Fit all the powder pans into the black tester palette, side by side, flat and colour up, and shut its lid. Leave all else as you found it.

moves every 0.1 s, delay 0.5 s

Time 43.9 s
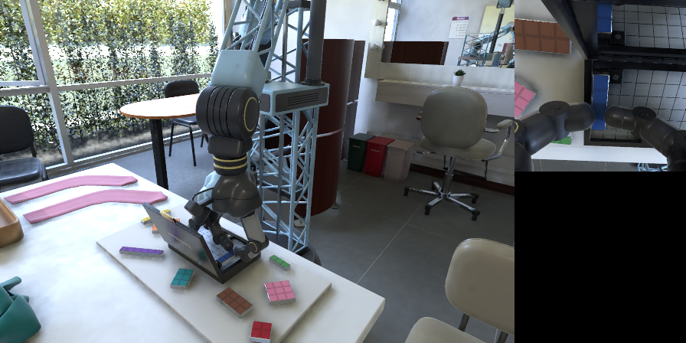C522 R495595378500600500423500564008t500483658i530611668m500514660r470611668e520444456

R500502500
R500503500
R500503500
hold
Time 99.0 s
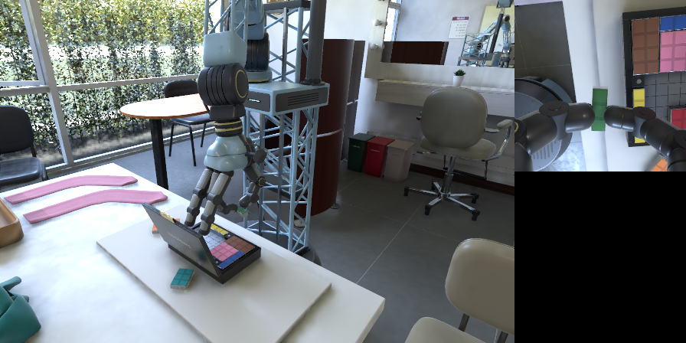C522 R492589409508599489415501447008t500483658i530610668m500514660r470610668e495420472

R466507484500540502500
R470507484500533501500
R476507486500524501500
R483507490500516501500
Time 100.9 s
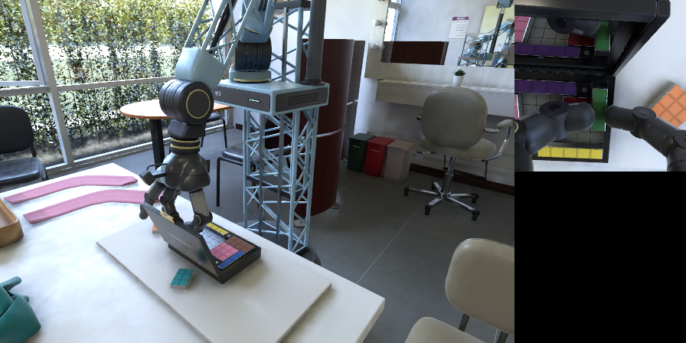C522 R465595398491599489423500564008t500483658i530610668m500514660r470610668e513435461

hold
R499500500
hold
hold
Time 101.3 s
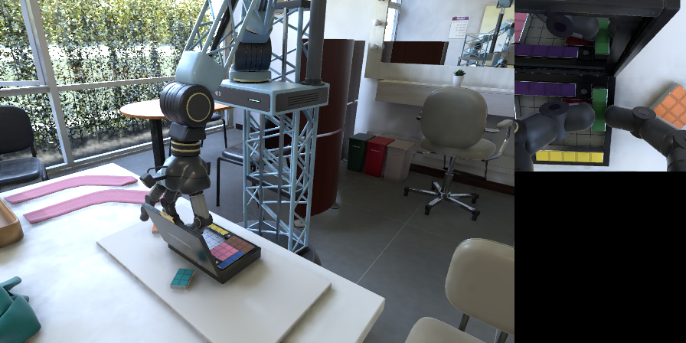C522 R465597398491599490424500564008t500483658i530610668m500514660r470610668e514436460

Rt500501500m500498499
Rt500501500m500499500
Rt500499500m500501500
hold
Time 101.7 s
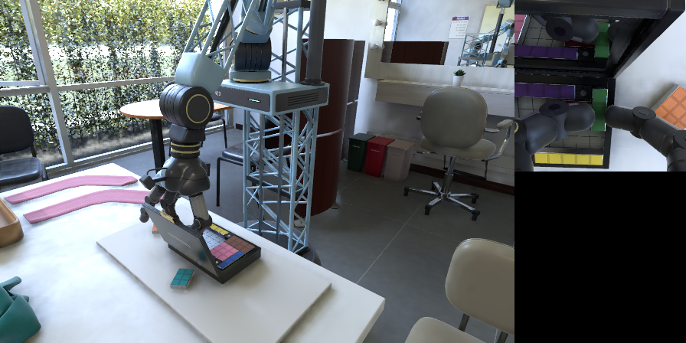C522 R465597398491599489424500564008t500483658i530610668m500514660r470610668e513436460

Rt500498500m500502500
Ri500506496m500503500r500506496
Ri500510493r500510493
Ri500511492r500511491
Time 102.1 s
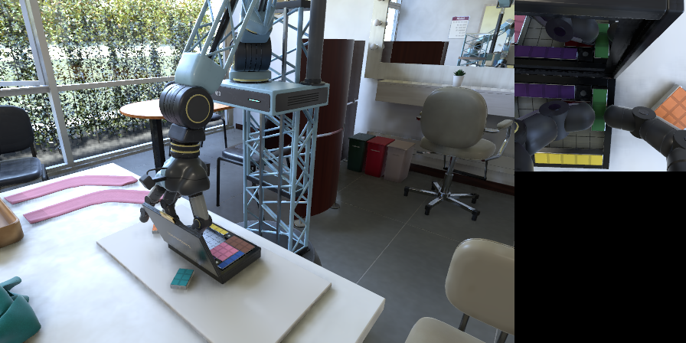C522 R465597398491599489424500564008t500483658i530610668m500514660r470610668e513436460

R500498500i500508493r500508493
R500493500i500505496r500504496
R500484499i500503497r500503497
R499471499
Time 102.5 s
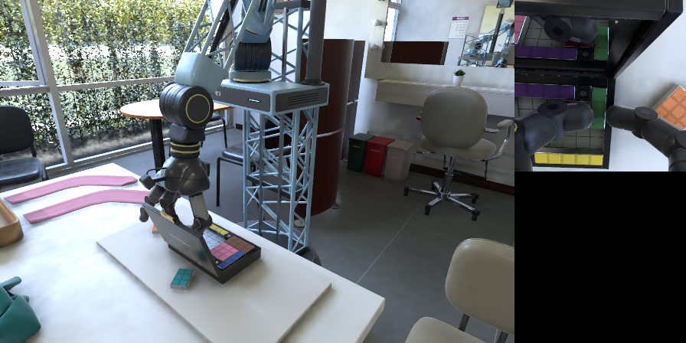C522 R465597398491599489424500565012t500481658i530615665m500516660r470616665e513436460

R498459496i500501499r500503497
R496448492r500507494
R494444485e513481519
R493444476
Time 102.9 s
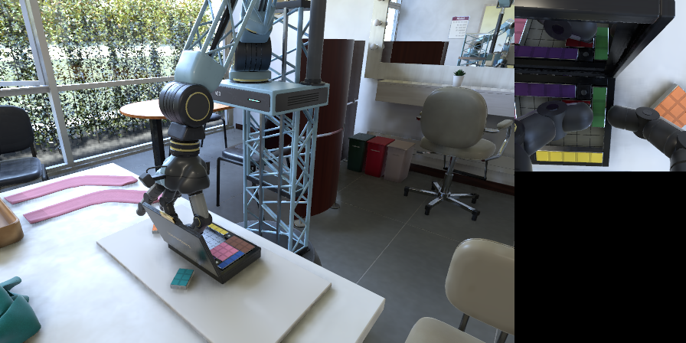C522 R465594398491599489424500565013t500481658i530624658m500517660r470619662e514434461

R491449466
R490459455
R491476447t500497500m500503500
R495497442500499500500t500494500m500506500
